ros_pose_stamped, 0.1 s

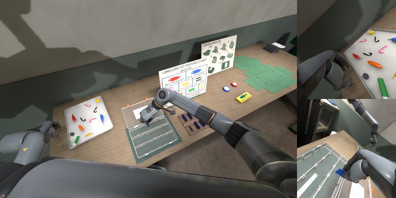R 393 44 102, -4 6 -100, -54 84 8, 0, tips 16 38 124, 24 51 125, 6 52 125, -13 42 57. L 282 572 98, 4 2 -100, -87 -50 -4, 34, tips 17 -21 123, 26 -72 124, 6 -72 124, -13 -40 66. Base. Head 6 54. Camera 123 8 729, 58 6 -81, 10 -99 0
right_pose: {position: {x: 0.3934, y: 0.0442, z: 0.1022}, orientation: {x: 0.283, y: -0.958, z: -0.036, w: 0.012}}
right_gripper: {position: 0.0000}
right_thumb: {thumb_x: 0.0162, thumb_y: 0.0382, thumb_z: 0.1238}
right_index: {index_x: 0.0238, index_y: 0.0506, index_z: 0.1248}
right_middle: {middle_x: 0.0056, middle_y: 0.0523, middle_z: 0.1246}
right_ring: {ring_x: -0.0135, ring_y: 0.0420, ring_z: 0.0572}
left_pose: {position: {x: 0.2821, y: 0.5721, z: 0.0977}, orientation: {x: -0.865, y: 0.501, z: -0.011, w: 0.018}}
left_gripper: {position: 0.0340}
left_thumb: {thumb_x: 0.0171, thumb_y: -0.0214, thumb_z: 0.1232}
left_index: {index_x: 0.0258, index_y: -0.0717, index_z: 0.1243}
left_middle: {middle_x: 0.0056, middle_y: -0.0719, middle_z: 0.1241}
left_ring: {ring_x: -0.0131, ring_y: -0.0402, ring_z: 0.0664}
base: {forward: 0.0000, left: 0.0000, turn_left: 0.000}
head: {pan: 0.105, tilt: 0.946}

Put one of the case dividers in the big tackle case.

right_pose: {position: {x: 0.3935, y: 0.0393, z: 0.0992}, orientation: {x: 0.271, y: -0.962, z: -0.036, w: 0.010}}
right_gripper: {position: 0.0001}
right_thumb: {thumb_x: 0.0185, thumb_y: 0.0562, thumb_z: 0.1177}
right_index: {index_x: 0.0228, index_y: 0.0441, index_z: 0.1220}
right_middle: {middle_x: 0.0056, middle_y: 0.0462, middle_z: 0.1211}
right_ring: {ring_x: -0.0132, ring_y: 0.0413, ring_z: 0.0576}
left_pose: {position: {x: 0.2820, y: 0.5720, z: 0.0980}, orientation: {x: -0.865, y: 0.501, z: -0.010, w: 0.018}}
left_gripper: {position: 0.0342}
left_thumb: {thumb_x: 0.0171, thumb_y: -0.0212, thumb_z: 0.1233}
left_index: {index_x: 0.0256, index_y: -0.0719, index_z: 0.1243}
left_middle: {middle_x: 0.0056, middle_y: -0.0721, middle_z: 0.1242}
left_ring: {ring_x: -0.0131, ring_y: -0.0404, ring_z: 0.0668}
